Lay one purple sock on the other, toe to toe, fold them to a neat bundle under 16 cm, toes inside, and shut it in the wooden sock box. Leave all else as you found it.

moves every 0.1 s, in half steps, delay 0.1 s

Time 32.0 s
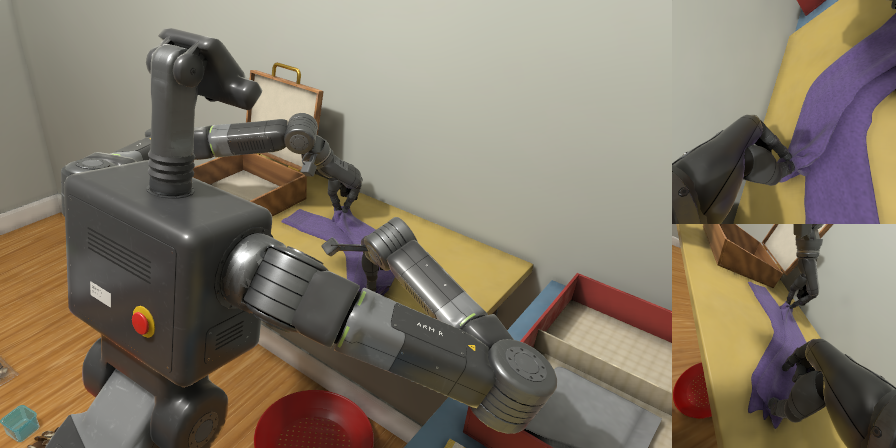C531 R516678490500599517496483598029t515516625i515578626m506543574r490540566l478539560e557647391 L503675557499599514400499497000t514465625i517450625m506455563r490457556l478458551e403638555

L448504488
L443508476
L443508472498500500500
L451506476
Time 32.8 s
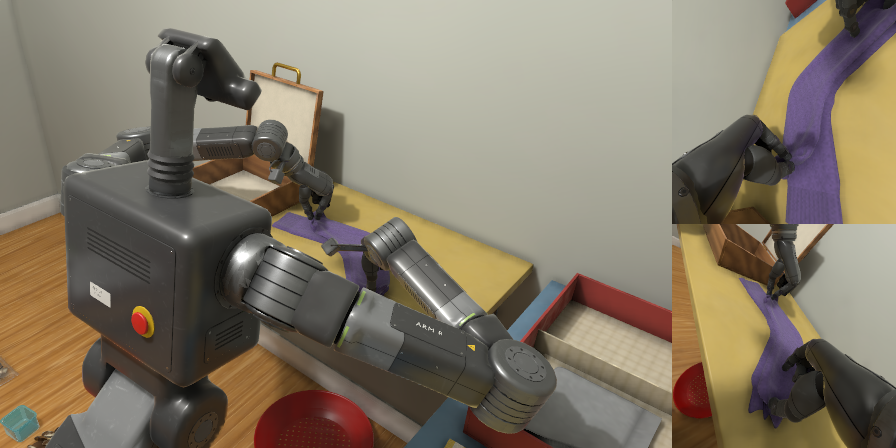C531 R516678490500599517496483598029t515516624i515578626m506543574r490540566l478539560e557647391 L487677551499599514400500497000t514465625i517450625m506455563r490457556l478458551e387640556

L498498500
hold
L498488498
L496470496500498500500e500480504
L490456492500496500500
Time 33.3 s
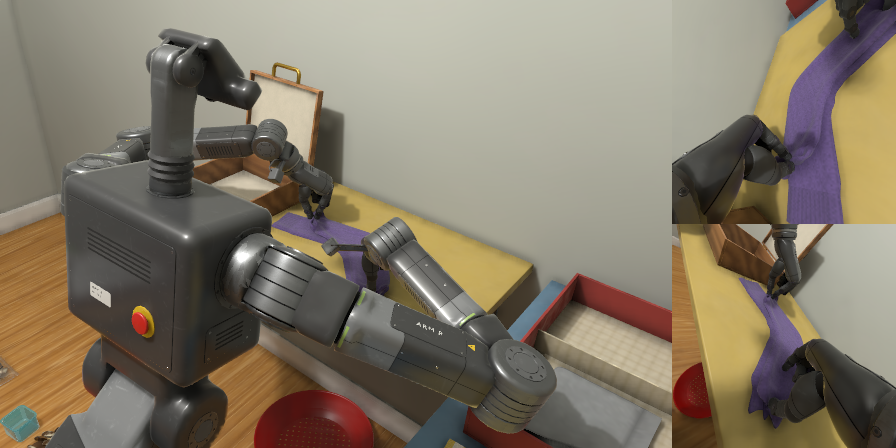C531 R516678490500599517496483599029t515516624i515578626m506543574r490540566l478539560e557647391 L487676551499599514400500497000t514465625i517450625m506455563r490457556l478458551e386640556

L481454487500492500500
Rt502501500 L471470485500488500500
L463490482500484500500
L467510485500486500500
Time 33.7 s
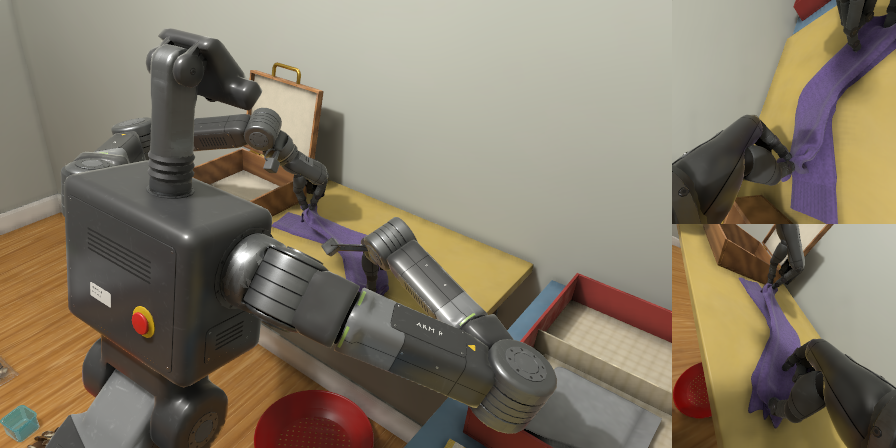C531 R516678490500599517496483598029t515516624i515578626m506543574r490540566l478539560e557647391 L483669548499599514400500491000t514465625i517450625m506455563r490457556l478458551e385635556

L480526491500492500500
L492534500500496500500
Rt501500500 L500534502
L500526502
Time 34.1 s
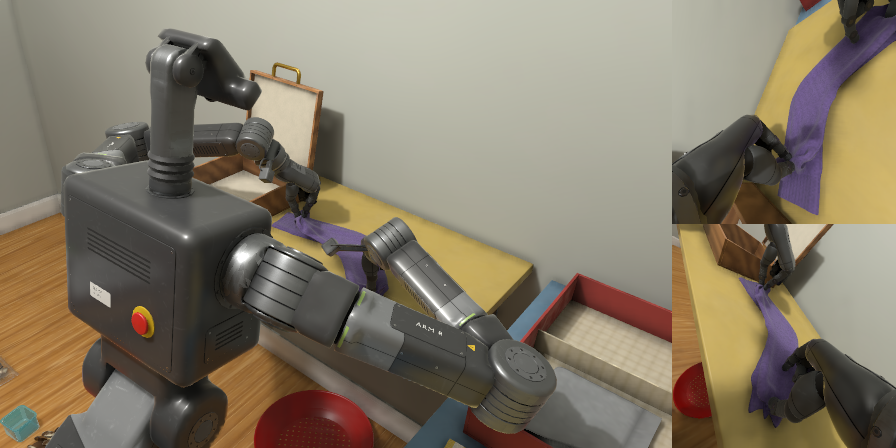C531 R516678490500599517496483598029t515517624i515578626m506543574r490540566l478539560e557647391 L479674547498599514401500485000t514465625i517450625m506455563r490457556l478458551e381637556

hold
Rt501500500
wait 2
R498506500494500500500 Lt503481494i503515494m500500501r500500501
R498508502488500501500 Lt502496498i500498500m500501505r500502503l501502502
